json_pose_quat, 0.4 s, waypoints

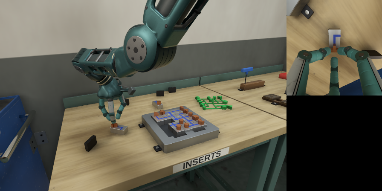R 486 198 64, 0 -1 -100, -39 92 -1, 18, tips 0 -18 152, 15 9 153, -15 9 153. Base. Camera -93 223 366, 90 -24 -36, -27 -96 -5
{"arm": {"position": [0.486, 0.198, 0.064], "rotation": [0.001, -0.199, 0.980, -0.003], "gripper": 0.018, "thumb": [0.000, -0.018, 0.152], "index": [0.015, 0.009, 0.153], "middle": [-0.015, 0.009, 0.153]}, "base": [0.000, 0.000, 0.000]}

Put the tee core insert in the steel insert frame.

{"arm": {"position": [0.486, 0.197, 0.040], "rotation": [0.001, -0.198, 0.980, -0.003], "thumb": [0.000, -0.017, 0.153], "index": [0.015, 0.008, 0.153]}}
